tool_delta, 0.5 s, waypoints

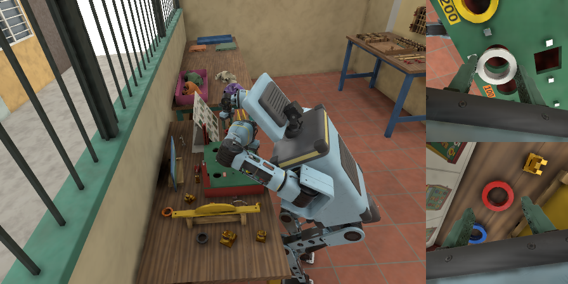R 25 997 1588, -1 100 0, 69 1 72, 71. L 125 941 1142, 0 100 1, -87 -1 49, 57. Base. Camera 1065, -5 58 81, 100 8 0

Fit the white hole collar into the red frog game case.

R500500500499500499500 L500500515500500497490 B500500500
